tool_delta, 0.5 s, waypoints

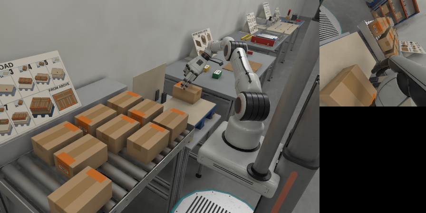R 265 681 1510, -33 92 22, -53 1 -85, 129, tips 22 -12 176, 34 138 178, 9 138 178, -15 60 81, -31 58 74. Base. Camera 816, 5 51 86, 100 -9 0

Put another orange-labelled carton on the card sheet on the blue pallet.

R471625435494503461506t500501500i500506500m500506500r500498509l500499506 B500500500
